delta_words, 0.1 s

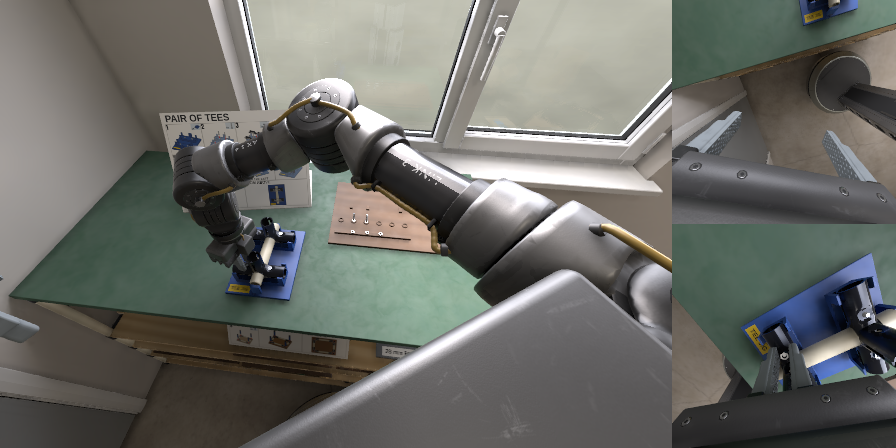R -230 578 349, 0 100 0, 38 0 92, 15. L -420 322 135, 0 100 0, 82 0 -57, 110. Base. Camera 655, 0 77 63, 100 0 0

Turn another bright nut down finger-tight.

R left 1 up 1 near 3 ccw 31 L right 0 B500500500
